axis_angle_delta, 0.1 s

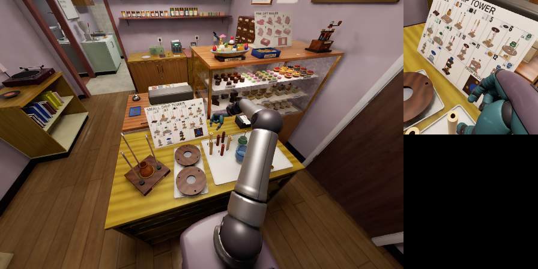R 647 -160 181, -22 42 -88, 89 46 0, 22, tips 15 21 124, 15 72 125, 6 44 74, -10 40 66, -22 39 59. Base. Camera 21 127 774, 68 -22 -70, -30 -95 0

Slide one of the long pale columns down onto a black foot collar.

position: -0.2 0.0 -0.9; rotation: -0.17 -0.23 -0.96 0.3; gripper: 2.2; thumb: 0.0 0.0 0.0; index: -0.1 0.0 0.0; middle: 0.0 0.0 0.0; ring: 0.0 0.1 0.0; little: 0.0 0.0 0.0
base: 0.0 0.0 0.0
